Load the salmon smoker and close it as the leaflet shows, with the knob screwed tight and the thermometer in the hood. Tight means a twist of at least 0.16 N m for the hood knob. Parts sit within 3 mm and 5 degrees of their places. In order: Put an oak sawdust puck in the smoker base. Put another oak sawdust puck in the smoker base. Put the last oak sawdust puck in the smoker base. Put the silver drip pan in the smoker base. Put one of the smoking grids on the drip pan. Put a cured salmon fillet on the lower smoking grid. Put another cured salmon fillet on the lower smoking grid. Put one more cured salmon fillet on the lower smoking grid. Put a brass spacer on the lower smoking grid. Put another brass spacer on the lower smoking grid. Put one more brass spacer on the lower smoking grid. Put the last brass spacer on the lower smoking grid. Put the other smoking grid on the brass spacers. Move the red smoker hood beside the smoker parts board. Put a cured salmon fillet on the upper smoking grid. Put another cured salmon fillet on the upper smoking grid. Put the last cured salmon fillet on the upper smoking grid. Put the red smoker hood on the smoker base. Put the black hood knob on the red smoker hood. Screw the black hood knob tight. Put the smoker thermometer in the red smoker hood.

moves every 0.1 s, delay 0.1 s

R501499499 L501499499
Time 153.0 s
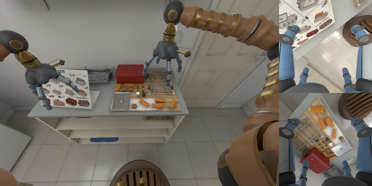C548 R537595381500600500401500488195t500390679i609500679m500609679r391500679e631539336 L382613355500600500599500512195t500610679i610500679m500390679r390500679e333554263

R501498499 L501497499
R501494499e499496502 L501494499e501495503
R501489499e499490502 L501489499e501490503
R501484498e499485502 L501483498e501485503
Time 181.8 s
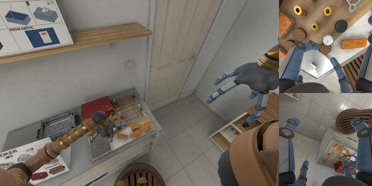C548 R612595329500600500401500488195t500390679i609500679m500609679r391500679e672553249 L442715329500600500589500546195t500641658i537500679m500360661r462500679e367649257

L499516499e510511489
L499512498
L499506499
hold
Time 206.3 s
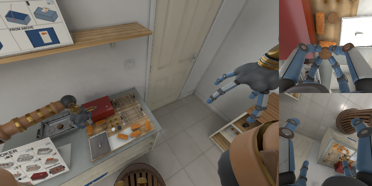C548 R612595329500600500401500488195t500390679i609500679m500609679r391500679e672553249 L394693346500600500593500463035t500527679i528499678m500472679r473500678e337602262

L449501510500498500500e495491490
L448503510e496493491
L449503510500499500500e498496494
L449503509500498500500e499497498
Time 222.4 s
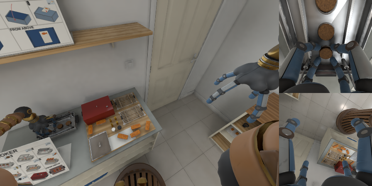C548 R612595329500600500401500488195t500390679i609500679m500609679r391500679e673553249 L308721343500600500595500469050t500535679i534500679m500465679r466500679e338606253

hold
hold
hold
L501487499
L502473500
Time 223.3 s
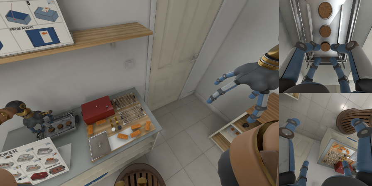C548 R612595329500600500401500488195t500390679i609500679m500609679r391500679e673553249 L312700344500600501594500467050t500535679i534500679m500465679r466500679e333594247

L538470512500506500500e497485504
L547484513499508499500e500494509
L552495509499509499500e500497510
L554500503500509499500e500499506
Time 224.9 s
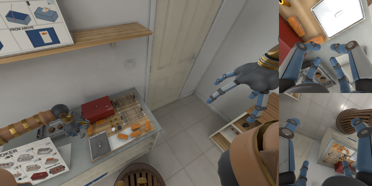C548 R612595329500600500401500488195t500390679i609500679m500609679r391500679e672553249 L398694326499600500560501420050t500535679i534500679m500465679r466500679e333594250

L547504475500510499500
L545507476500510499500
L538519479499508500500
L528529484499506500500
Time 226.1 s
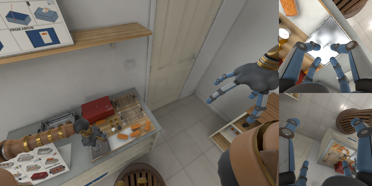C548 R612595329500600500401500488195t500390679i609500679m500609679r391500679e672553249 L422709314500600500545500411049t500535679i534500679m500466679r466500679e339608258

L499515496500501500500t500491496i486500494m500514494r515500494
L499519496t500497500i498500500m500502500r502500500
L500520497t500495498i492500497m500508497r509500497
L500517498t500503502i506500503m500495503r494500503
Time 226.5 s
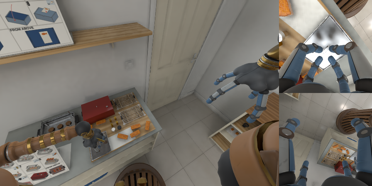C548 R612595329500600500401500488195t500390679i609500679m500609679r391500679e672553249 L422716313500600500544500410036t500529677i526500676m500473676r474500677e340611257

L499511499t500499500i498500500m500502500r502500499
L499505499t500502502i505500503m500495503r494500502
L500501499
Li504500501
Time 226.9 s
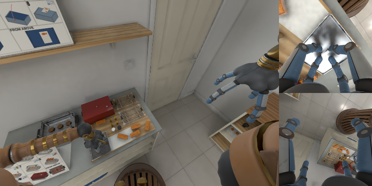C548 R612595329500600500401500488195t500390679i609500679m500609679r391500679e672553249 L422720312500600500544500410038t500530678i528500678m500472678r472500678e341614256

L500500499
hold
Lt500501500m499498500
Lt500495500i496500500m500504500r504500500
hold
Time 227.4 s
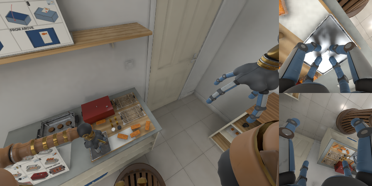C548 R612595329500600500401500488195t500390679i609500679m500609679r391500679e672553249 L422720312500600500544500410040t500530679i531500679m500470679r470500678e341614257

Li495500500r504500500
Lt500495500i495500500m500505500r504500500
Lt500501500i495500500m500505500r504500500
Lt500501500i495500500m500505500r504500500
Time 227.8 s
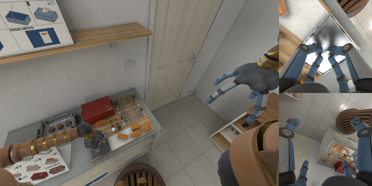C548 R612595329500600500401500488195t500390679i609500679m500609679r391500679e672553249 L422720312500600500544500410030t500525679i525500679m500475679r474500679e341614257

Li495500500m500500499r505500500
Li495500500m500499500r505500500
Li495500500r505500500
Li495500500r505500500
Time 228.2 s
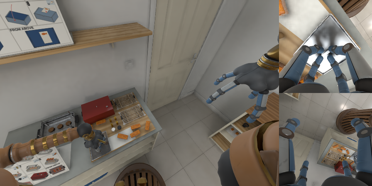C548 R612595329500600500401500488195t500390679i609500679m500609679r391500679e672553249 L422720312500600500544500410031t500526679i520500679m500476679r480500679e341614257

Li495500500r505500500
Li495500500r505500500
Li495500500r505500500
Li499500500r505500500
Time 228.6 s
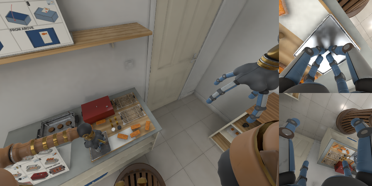C548 R612595329500600500401500488195t500390679i609500679m500609679r391500679e672553249 L422720313500600500544500410031t500526679i515500679m500475679r485500679e341614257

Lt500495498i492500496m500508497r507500496
Lt500486493i479500487m500521489r520500487
Lt500478487i467500476m500532480r531500476
Lt500477486i465500473m500533477r534500474
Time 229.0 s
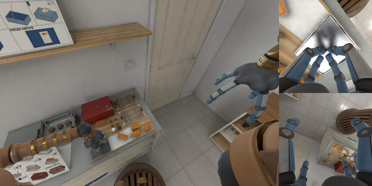C548 R612595329500600500401500488195t500390679i609500679m500609679r391500679e672553249 L422720313500600500544500410026t500524678i513500679m500478678r487500679e341614257

L499494499i466500474r533500475
L499482499m500532478
L500468499m500532479r532499475e493482505
L500456499
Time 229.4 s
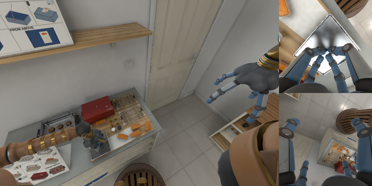C548 R612595329500600500401500488195t500390679i609500679m500609679r391500679e672553249 L422715312501600500544500410025t500524678i513500678m500479678r488501678e341613256

L498450503500499500500
L495450509500497500500
L489461518499493500500
L480478529499488500500e498489507
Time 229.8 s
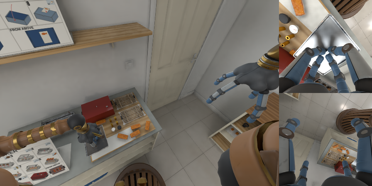C548 R612595329500600500401500488195t500390679i609500679m500609679r391500679e672553249 L421693316501600501547500412025t500523677i513500678m500479678r488500678e336602257

L471490532500484500500e499494501
L465496525500482500500e498497491
L462498518500482500500e497498485
L461498514501482500500e497498483
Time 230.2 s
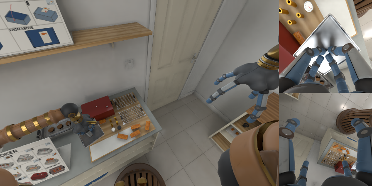C548 R612595329500600500401500488195t500390679i609500679m500609679r391500679e672553248 L407689328500600499568499426025t500523677i513500678m500479678r488500678e335599256

L460498512501482501500
L459498511501482501500
L459498511501482500500
L459499511500482500500e499499490
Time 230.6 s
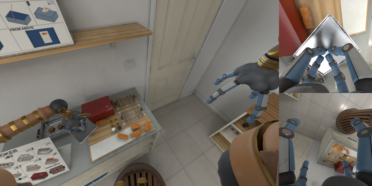C548 R612595329500600500401500488195t500390679i609500679m500609679r391500679e672553249 L389689334501600500586499448025t500523677i513500678m500479678r488500678e334598249

L460499510500482501500e499498493
L459498509501482501500e500500493
L459497509501482501500r532500477e500501493
L459498509500482501500e500501497
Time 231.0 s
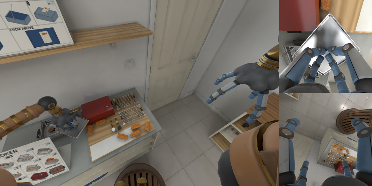C548 R612595329500600500401500488195t500390679i609500679m500609679r391500679e673553248 L371689339501600500597499475025t500523677i513500678m500479678r488500678e334598243

L458498509500482501500e500500499
L459498508501482501500e500500499
L459497509501482501500e500500501
L459498509500482500500e500500504
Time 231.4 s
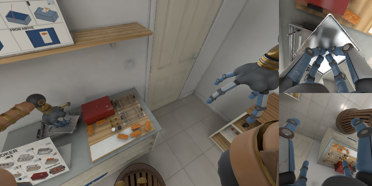C548 R612595329500600500401500488195t500390679i609500679m500609679r391500679e673553249 L353688343500600500600500503025t500524677i512500678m500479678r488501678e334598242

L459498509500483500500e500500506
L459498508500483501500e501501507
L460502508501482501500e501502509
L462510508501483501500
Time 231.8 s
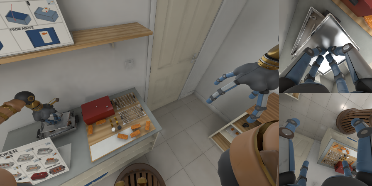C548 R612595329500600500401500488195t500390679i609500679m500609679r391500679e673553249 L334688348501600500595499530025t500524677i512500678m500479678r488501678e334599244

L471522506500487501500
L485536503500493501500
L496539500e508519508
L500530499e506513505
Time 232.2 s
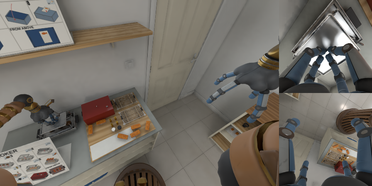C548 R612595329500600500401500488195t500390679i609500679m500609679r391500679e673553248 L323701350502600499589499545025t500524677i512500678m500479678r488501678e337604249

L502517499e504508503
L503507499
hold
hold
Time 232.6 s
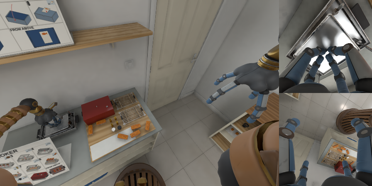C548 R612595329500600500401500488195t500390679i609500679m500609679r391500679e673553248 L323708350501600500589500545025t500524677i512500678m500479678r488501678e339609251

hold
L501509499501501501500
L501519499
L501520498500501500500
L500514499
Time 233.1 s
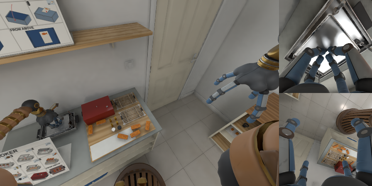C548 R612595329500600500401500488195t500390679i609500679m500609679r391500679e673553249 L323713350500600500590500544025t500524677i512500678m500479678r488501678e340611251

L501506499
hold
L501500499
hold
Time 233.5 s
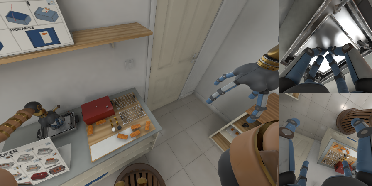C548 R612595329500600500401500488195t500390679i609500679m500609679r391500679e673553248 L323716350500600500590500544025t500523677i512500678m500479678r488501678e341614252

Lt500483491i474501483m501525485r524499484
Lt500494497i491500495m500509496r509500495
Lt500501500i501500500m500499500r499500500
Lt500501500i501500500m500499500r499500500
L500501499t500502500i502500500m500499500r499500500
Lt500502499i502500499m500499499r498500499
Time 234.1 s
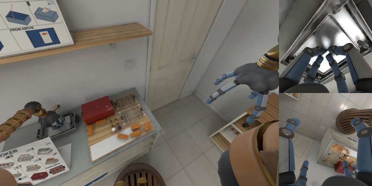C548 R612595329500600500401500488195t500390679i609500679m500609679r391500679e673553249 L323716350500600500590500544029t500525678i514500679m500476678r486501679e340614252

Lt500506500i508500500m500495500r493500500
Lt500509501i517500500m500491500r483500500
Lt500506501i521500500m500489501r479499500
Lt500505501i519500500m501490501r481499500
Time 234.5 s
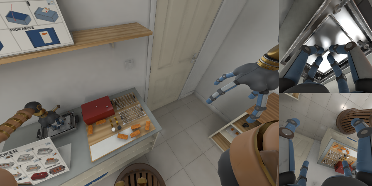C548 R612595329500600500401500488195t500390679i609500679m500609679r391500679e673553249 L323717350500600500590500544043t500532678i527500678m500470678r473501678e341614252

Lt500504502i506500501m501493501r493499501
Lt500502501i501500501m500498501r498500501
Lt500493498i487500496m500512496r513500496
Lt500484493i475500489m500525489r525500489
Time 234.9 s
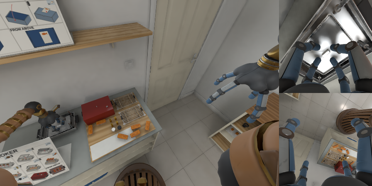C548 R612595329500600500401500488195t500390679i609500679m500609679r391500679e673553249 L323716350500600500590500544049t500534678i535500678m500465678r465500678e341614252

Lt500476487i467500481m500534480r534500481
Lt500483491i477500487m500524486r524500487
Lt500488494i493500497m500516492r507500497
L501495499t500493497i503500503m500510496r498500503e498495502
